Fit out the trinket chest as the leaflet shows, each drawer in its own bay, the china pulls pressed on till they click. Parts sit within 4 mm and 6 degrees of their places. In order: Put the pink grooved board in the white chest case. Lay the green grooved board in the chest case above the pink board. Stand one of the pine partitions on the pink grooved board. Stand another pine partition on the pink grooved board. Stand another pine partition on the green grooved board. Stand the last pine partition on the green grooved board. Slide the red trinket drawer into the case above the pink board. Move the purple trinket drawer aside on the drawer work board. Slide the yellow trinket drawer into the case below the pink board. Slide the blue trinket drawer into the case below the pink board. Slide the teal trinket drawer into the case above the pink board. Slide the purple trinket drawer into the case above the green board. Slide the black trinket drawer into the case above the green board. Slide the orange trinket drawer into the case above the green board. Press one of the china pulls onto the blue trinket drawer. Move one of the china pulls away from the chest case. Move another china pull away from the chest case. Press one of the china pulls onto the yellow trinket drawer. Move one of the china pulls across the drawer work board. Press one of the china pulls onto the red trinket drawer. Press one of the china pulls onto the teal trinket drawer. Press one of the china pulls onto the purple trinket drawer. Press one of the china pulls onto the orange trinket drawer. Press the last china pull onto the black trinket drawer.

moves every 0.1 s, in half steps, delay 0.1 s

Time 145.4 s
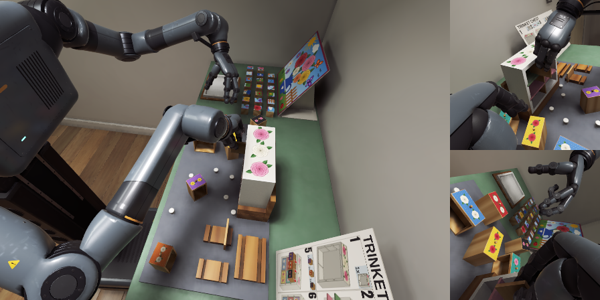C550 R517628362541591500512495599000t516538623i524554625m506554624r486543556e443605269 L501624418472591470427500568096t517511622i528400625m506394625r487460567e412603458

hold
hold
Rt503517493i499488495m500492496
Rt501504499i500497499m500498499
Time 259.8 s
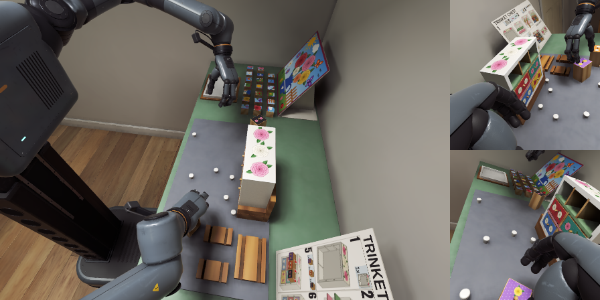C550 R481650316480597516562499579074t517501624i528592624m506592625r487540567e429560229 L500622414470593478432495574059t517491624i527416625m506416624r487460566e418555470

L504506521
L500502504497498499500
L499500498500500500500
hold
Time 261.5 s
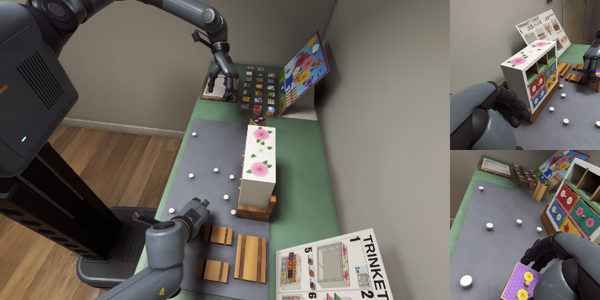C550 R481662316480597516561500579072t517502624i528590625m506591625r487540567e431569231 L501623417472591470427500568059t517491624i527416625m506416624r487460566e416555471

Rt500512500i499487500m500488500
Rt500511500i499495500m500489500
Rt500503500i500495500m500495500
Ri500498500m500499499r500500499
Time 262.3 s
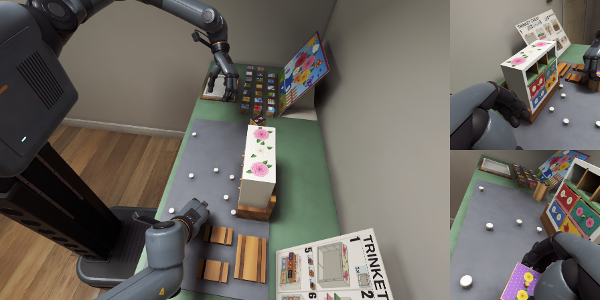C550 R481662316480597516561500579049t517513624i526579624m506579624r487540564e431569231 L501623417472591470427500568059t517491624i527416625m506416624r487460566e416555471

Rr500500497
Rm500489498r500500497
R500496500r500500497
R500490500
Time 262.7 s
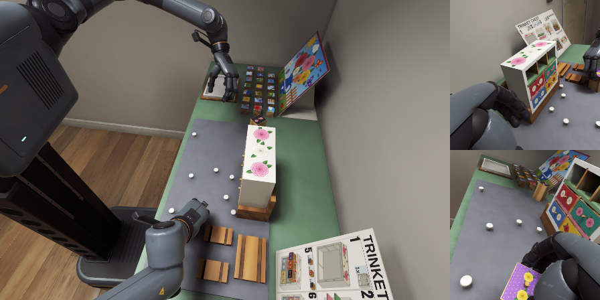C550 R481662316480597516561500579049t517513624i526578625m506578624r487540560e431569231 L501623417472591470427500568059t517491624i527416625m506416624r487460566e416555471

R500484500r500501497
R500478500
R500474500
R500476500t501522496r500501499
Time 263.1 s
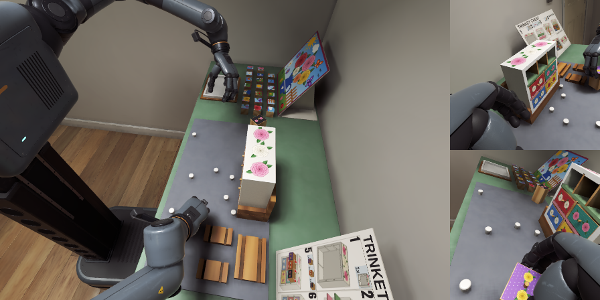C550 R481657316480597516561499579049t517513624i526578625m506578624r487541558e431565230 L501623417472591470427500568059t517491624i527416625m506416624r487460566e416555471

R500484500
R498492501
hold
hold
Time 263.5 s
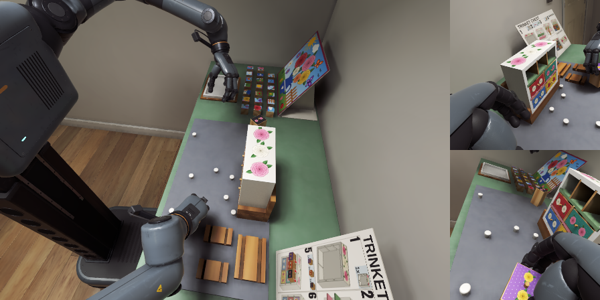C550 R481655316480597516561500579049t516513623i526578625m506578624r487542557e431564230 L501623417472591470427500568059t517491624i527416625m506416624r487460566e416555471

hold
R507500519503494489500
R514502541504486476500
R518502559506480464500
R524500572505476455500
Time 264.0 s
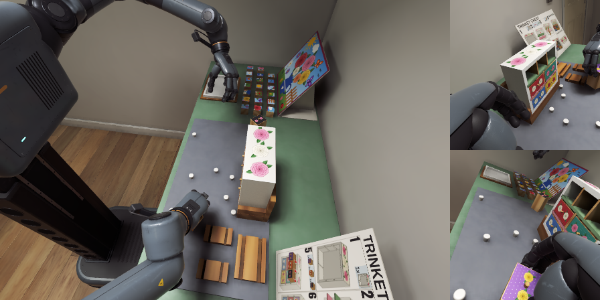C550 R483655322491598517555491583049t516513623i526578625m506578624r487542557e433568232 L501623417472591470427500568059t517491624i527416625m506416624r487460566e416555471

R523498580505476450500
R523494582505478447500
R522490581502482447500
R522484581501484445500t503522497r500501499
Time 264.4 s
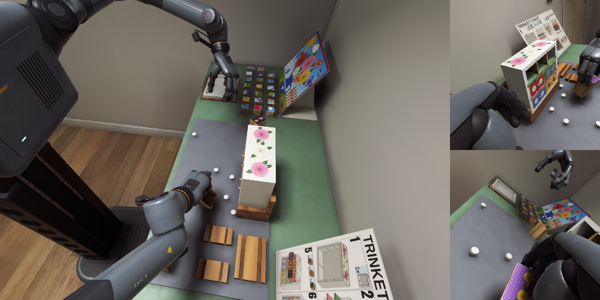C550 R490655340525595521533472590049t516513623i526578625m506578624r487542557e441574240 L501623417472591470427500568059t517491624i527416625m506416624r487460566e416555471

R522480578499488444500
R519478573495492447500
R518474564491496447500
R516472556487500449500e540490569
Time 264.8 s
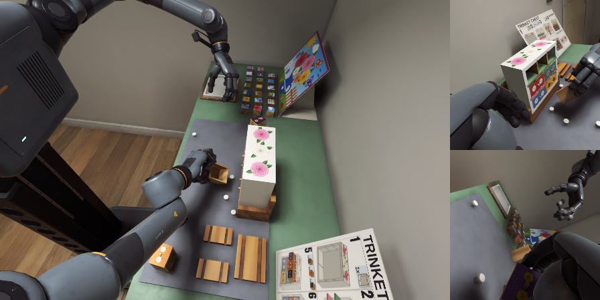C550 R497649358563575521509466594049t516513624i526578625m506578624r486543556e454568254 L501624418472591470427500568059t517491624i527416625m506416624r487460566e416555471

R513468551484506451500e536492570
R511468545483508454500e529496567
R507468538479510459500
R505466535476512461500
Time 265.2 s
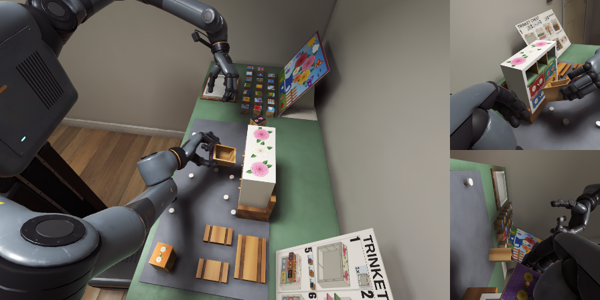C550 R500642367584554511504475597049t517513624i526578625m506578624r486543556e460567269 L501623418472591470427500568059t517491624i527416625m506416624r487460566e416555471

R502468527473514465500
R502472518472516470500
R507476512477512479500
R516482507483508484500e507490534
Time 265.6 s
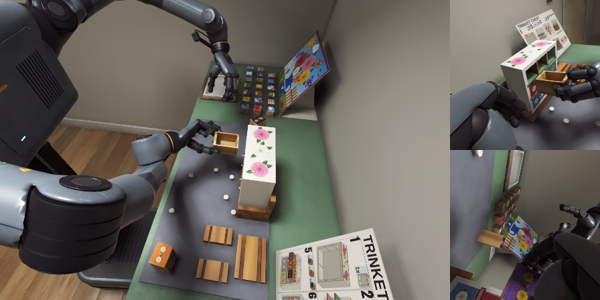C550 R501635372594533492510493599049t517513624i526578625m506578624r486543556e463567280 L501623418472591470427500568059t517491624i527416625m506416624r487460566e416555471

R522490501490506492500
R521496496
R512498497
hold
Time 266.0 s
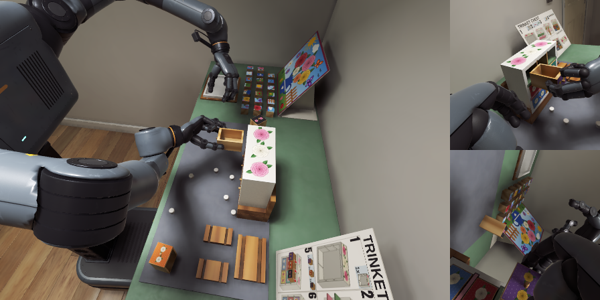C550 R505633371595527487514499599049t517513624i526578625m506578624r486543556e464565282 L501623418472591470427500568059t517491624i527416625m506416624r487460566e416555471

R500500500499500498500
hold
hold
R503500501500502500500
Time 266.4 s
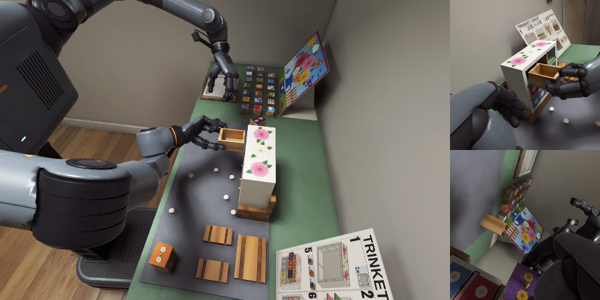C550 R505633371596527487514499599049t517513624i526578625m506578624r486543556e464566282 L501623418472591470427500568059t517491624i527416625m506416624r487460566e416555471

R506498501
R506498501
R507500500
R506500499
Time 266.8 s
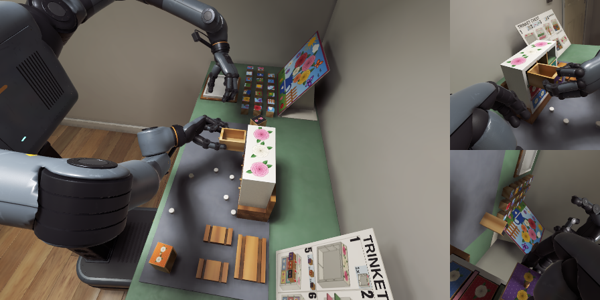C550 R507633372595527486515499599049t517513624i526578625m506578624r486543556e464566283 L501623418472591470427500568059t517491624i527416625m506416624r487460566e416555471

R508500498
R509498499497500499500
R509498499
R504500500500500500500
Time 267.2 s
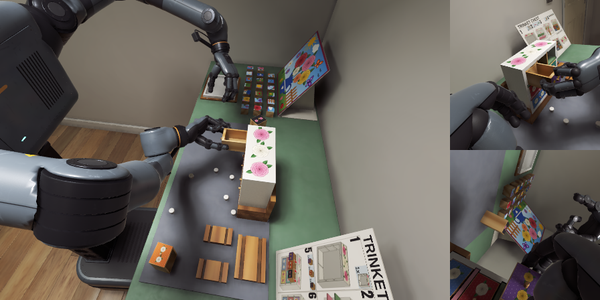C550 R509632371595526486515500599049t517513624i526578625m506578624r486543556e464565282 L501623417472591470427500568059t517491624i527416625m506416624r487460566e416555471

R502500499
hold
hold
R511500498
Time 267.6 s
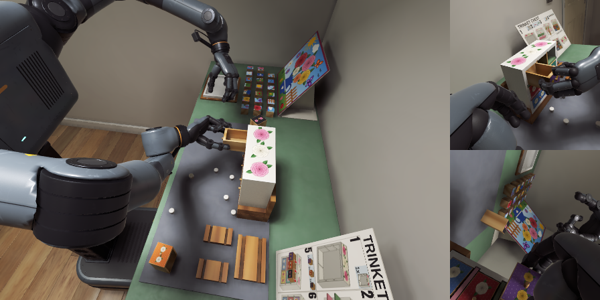C550 R509633371595526486515500599049t517513624i526578625m506578624r486543556e464565282 L501623418472591470427500568059t517491624i527416625m506416624r487460566e416555471

R524500497
R534500493e501494502
R538498493e501492502
R535498495e501494502
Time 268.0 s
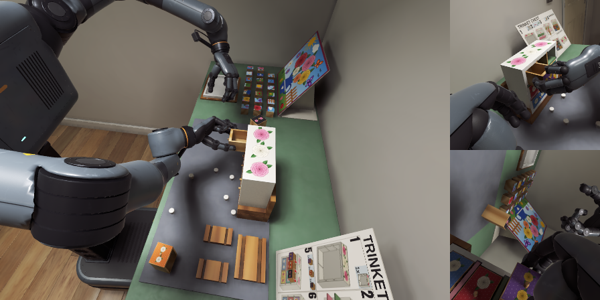C550 R516632370595526486515500599049t517513624i526578625m506578624r486543556e464564282 L501623418472591470427500568059t517491624i527416625m506416624r487460566e416555471

R528498497
R515500498
hold
R499500498
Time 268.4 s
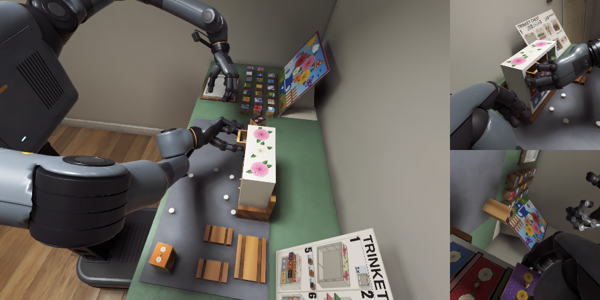C550 R520632370595526486515500599049t517513624i526578625m506578624r486543556e464564282 L501623418472591470427500568059t517491624i527416625m506416624r487460566e416555471

hold
Rt501517498i499491499m500493499
Rt500506500i500497500m500497500
Rt500499500i500501500m500501500
Rt500499500i500501500
Rt500499500i500502500m500502500
Rt500498500i500502500m500502500
Rt500495500i501506500m500506500r500499502
Rt500491500i501511500m500511500r500499505
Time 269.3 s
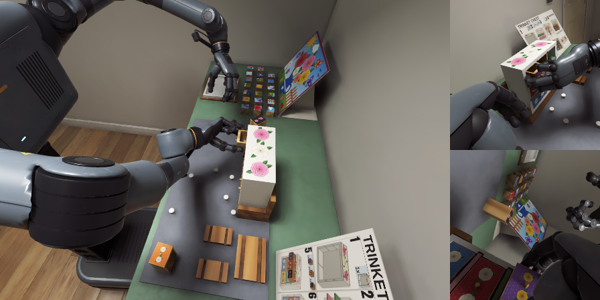C550 R520632370595526486515500599055t516510624i527581625m506581625r486543556e464564282 L501623418472591470427500568059t517491624i527416625m506416624r487460566e416555471

Rr500499505
Rr500499505
R498498501r500499505
R487500506r500499505
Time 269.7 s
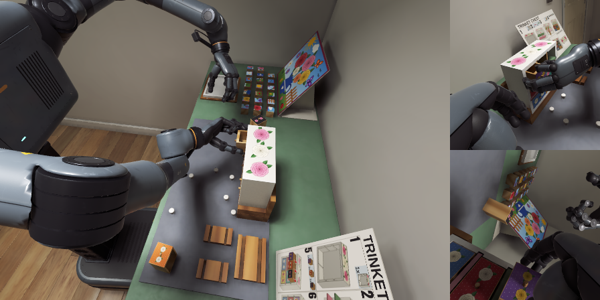C550 R520632370595526486515500599073t516501624i528591625m506591625r487541562e464564282 L501623418472591470427500568059t517491624i527416625m506416624r487460566e416555471

R475500513
R471500522
R478500530
R497502530
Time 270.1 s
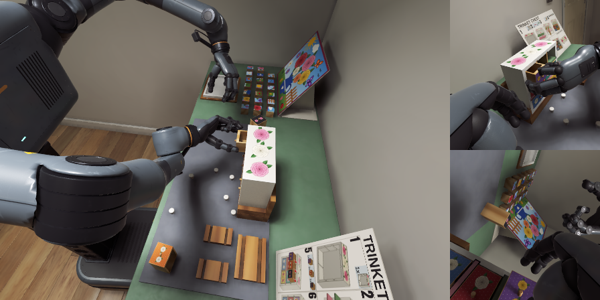C550 R515632373595526486515500599074t516501624i528592625m506592625r487540566e464566285 L501623417472591470427500568059t517491624i527416625m506416624r487460566e416555471

R516500523e501502521
R531500509e501496513
R538500500e500498504
R533500496e500498500
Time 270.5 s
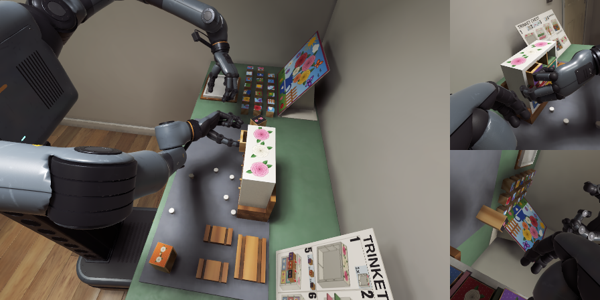C550 R519633377595526486515500599074t516501624i528592625m506592625r487540566e464566288 L501623418472591470427500568059t517491624i527416625m506416624r487460566e416555471

R523500495
R511500498t501501500
R510498496
R505500497
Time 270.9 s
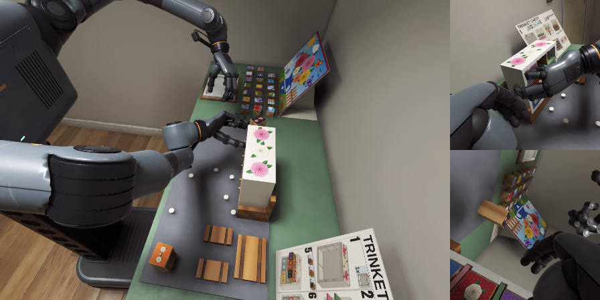C550 R522632377595526486515500599075t517500624i528592625m506592625r487540566e464566288 L501623418472591470427500568059t517491624i527416625m506416624r487460566e416555471

R502500496t500502500
hold
hold
hold
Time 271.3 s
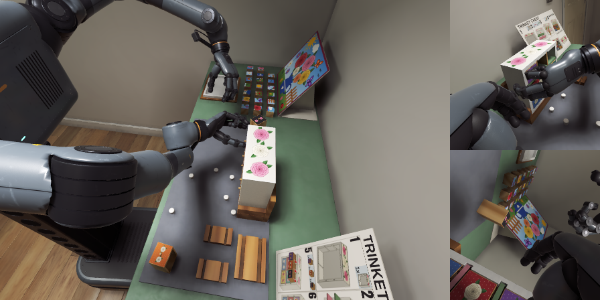C550 R522632377595526486515500599073t517502623i528592625m506592625r487540566e464566288 L501623418472591470427500568059t517491624i527416625m506416624r487460566e416555471

R487496501504498502500 L498494504505494504500t500503500i500497500m500497500
R472488503508496505500 L494490509511488507500t500508500i501492500m500492500
R458476500516492511500 L495490510517480508500
R450466491525492518500t500499500e496480448 L501494509520474509500
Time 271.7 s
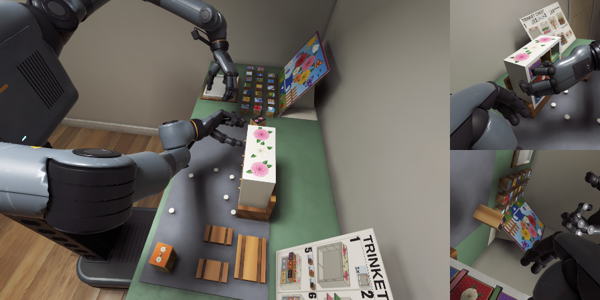C550 R517630377594531490512494599073t517502624i528592625m506592625r487540566e464565284 L500622419470592474421492561071t517497624i528409625m506409624r487460566e414551471

R452460476533492527500e491476428 L512500509520470509500
R458460462535492535500e481474408 L524508509519466507500
R463464448534494540500e471476400 L535516507517462504500
R463470436530496545500e461476395 L542520507516458499500
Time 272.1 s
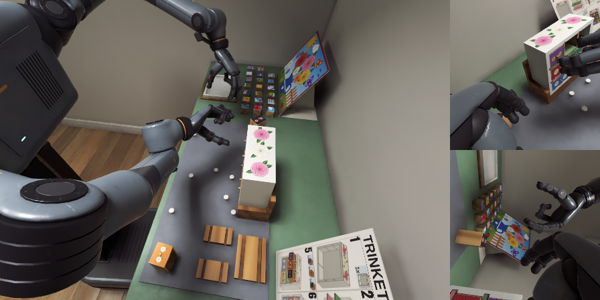C550 R506622370584554506511472595074t517501624i528592625m506592625r487540566e460559266 L505624422471593479409480537074t517499624i528408625m506408624r487460566e416551471

R462478427528500549500e449476395 L545526505514456496500
R465482421527502551500 L550530505511452495500
R466486415523504552500 L557536505509450492500
R469490411521506553500 L563540506507448489500
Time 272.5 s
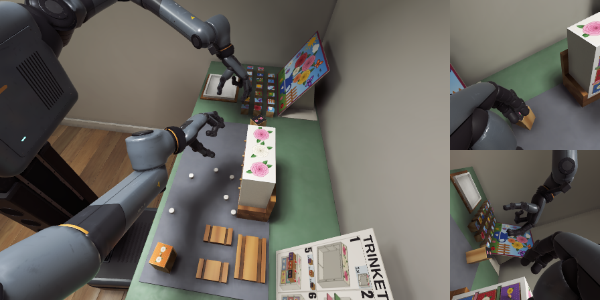C550 R497619354559578519524460588074t517501624i528592625m506592625r487540566e446555243 L517630423482596479402481501075t517499624i528408625m506408624r487460566e421557469

R472494409521508553500 L567546506505446485500
R474498408519508554500 L567552506504446483500
R473500404516510553500 L569558505503448482500
R474502401516512553500 L569562505501450483500
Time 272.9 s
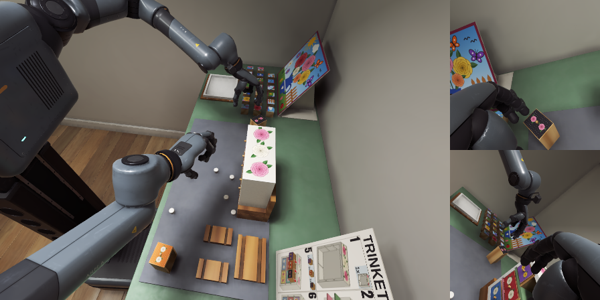C550 R490618334527592529545461580074t517501624i528592625m506592625r487540566e427552228 L532640424501598478408493463075t517499624i528408625m506408624r487460566e429571465

R475504398515516552500 L559558504499458484500
R478508396513518551500 L546548502499470487500
R481510397508522547500 L524528501500482493500
R486512401504528540500
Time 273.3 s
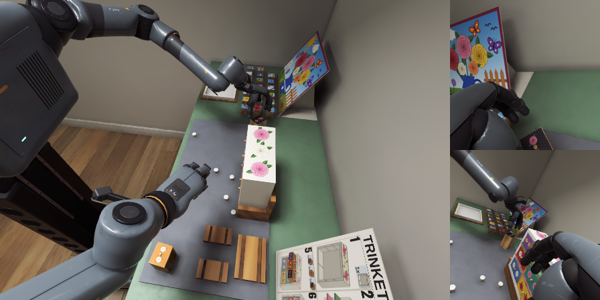C550 R484620312497593537568475569074t517501624i528592625m506592625r487540566e412544223 L543650424515597479418500442075t517499624i528408625m506408624r487460566e435583458

R495512416499532536500 L499502503
R504512434494534532500
R511512460493532528500e499488503
R515510482494526520500
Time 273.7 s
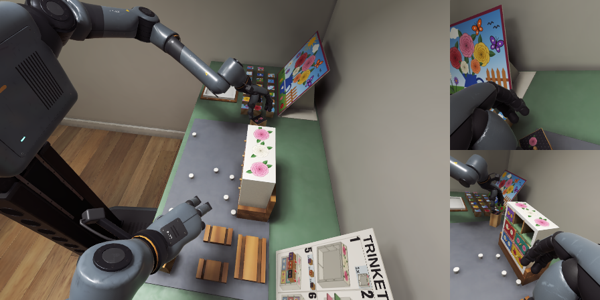C550 R483622298484591538586494550074t517501624i528592625m506592625r487540566e407540223 L543650424515597479419500442075t517499624i528408625m506408624r487460566e435583458

R510506494496514512500 L500502500
R504500500
hold
hold
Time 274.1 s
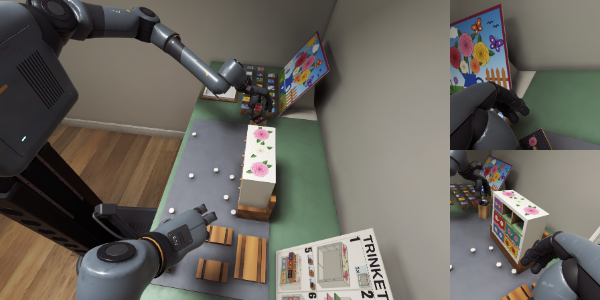C550 R485623298482591538589499545074t517501624i528592625m506592625r487540566e409539223 L543650425515597479419500442075t517499624i528408625m506408624r487460566e435583458

L500516500
L501536502
L501546502499502498500
L502546499
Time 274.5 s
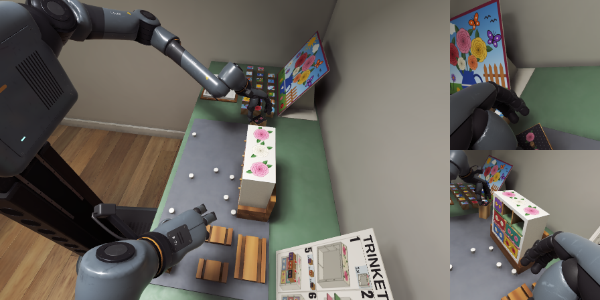C550 R485623297482591538589499545074t517501624i528592625m506592625r487540566e409539223 L543657425515597479418500442075t517499624i528408625m506408624r487460566e435586456

L499538498e504514491
L499526498
L500512500
hold
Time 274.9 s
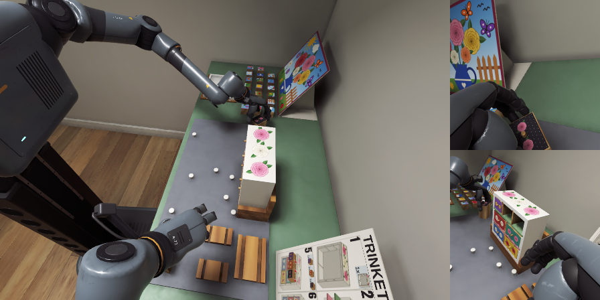C550 R485623298482591538589499545074t517501624i528592625m506592625r487540566e409539223 L543663424515597479418500443075t517499624i528408625m506408624r487460566e435589455

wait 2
Lt500495500i499506500m500506500
Lt500490500i499512500m500511500
Lt500489500i499512500m500512500
Lt500490500i499510500m500511500
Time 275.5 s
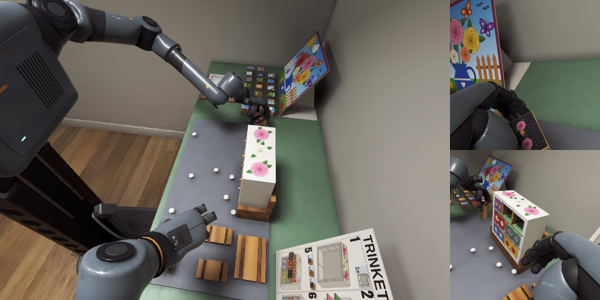C550 R485623298482591538589499545074t517501624i528592625m506592625r487540566e409539223 L543663424515596479418500443060t517492624i527417625m506416624r487460566e435589455

Lt500492500i500505500m500505500
Lt500501500i500501500m500499500
Lt500493499i500503499m500502499r500500499
Lt501485498i499507499m500507498r500500497
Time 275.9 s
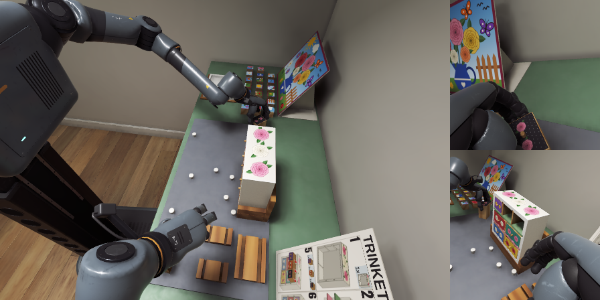C550 R484623298482591538589499545074t517501624i528592625m506592625r487540566e409539223 L543663424515596479418500443053t517489624i527421625m506420625r487460566e435589455

Lt501479497i499510499m500510498
Lr500500497
Lt502479497i499513499m500512498r500500497
Lr500500497
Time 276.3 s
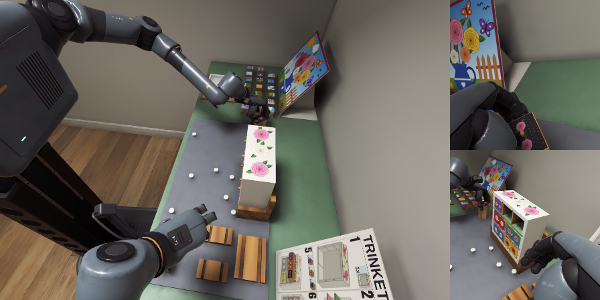C550 R485623298482591538589499545074t517501624i528592625m506592625r487540566e409539223 L543663424515596479418500443049t516487623i526421625m506421624r487460563e435589455

Li499512498r500500497
Lt502478497r500500497
L500496500
L501492502r500499498
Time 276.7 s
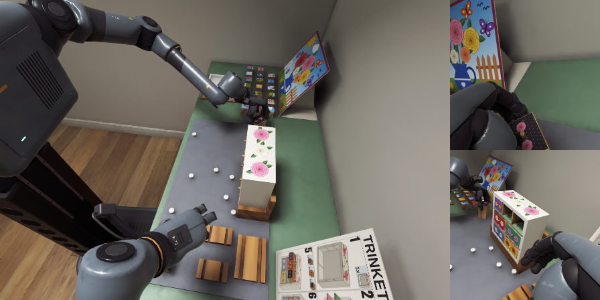C550 R485623298482591538589499545074t517501624i528592625m506592625r487540566e409539223 L543663424515597479418500443049t516488624i526422625m506422624r487460559e435589455

L501484502
L498476501
L498474501r500499499
L498476501
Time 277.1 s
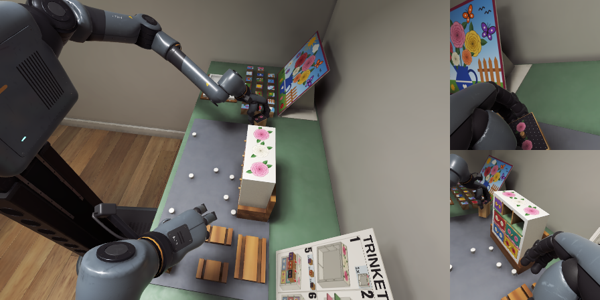C550 R485623298482591538589499545074t517501624i528592625m506592625r487540566e409539223 L543659425516596479418501442049t516488624i526422625m506422624r487459557e435587456

L499482498
hold
hold
hold
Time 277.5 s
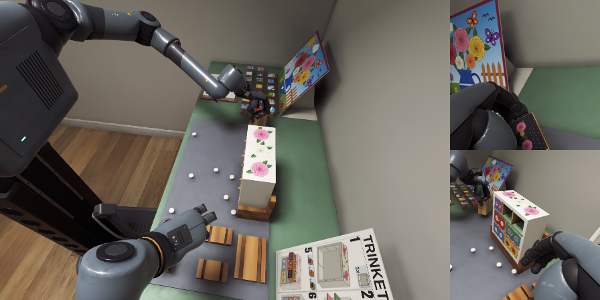C550 R485623298482591538589499545074t517501624i528592625m506592625r487540566e409539223 L543656424515596479418500442049t516488624i526422625m506422624r487458557e435586457

L477490489507508496500
L450478477515516491500
L429470464522524486500
L417466453527530483500e454478533
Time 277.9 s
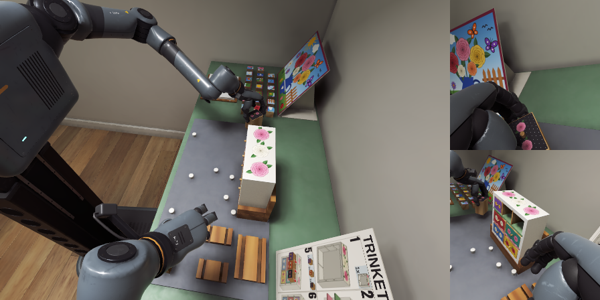C550 R485623298482591538589499545074t517501624i528592625m506592625r487540566e409539223 L534652420520597487413511453049t516488624i526422625m506422624r487458557e428584462

L411466444532534480500e459476528
L416468439535538481500e464480522
L421470436535540481500e472488515
L425472436536540478500e479492511
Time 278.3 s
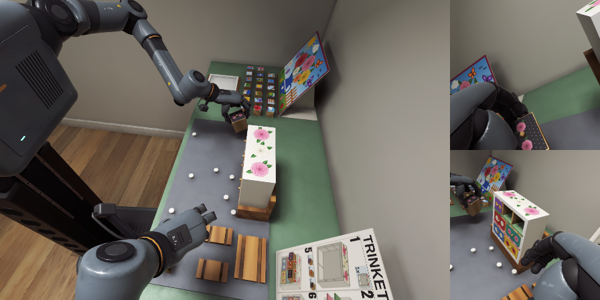C550 R485623298482591538589499545074t517501624i528592625m506592625r487540566e409539223 L516645408533594505407534483049t516488624i526422625m506422624r487458557e420579467

L431474437536540478500
L437478436537538480500
L443480434537538480500
L448482435534540479500
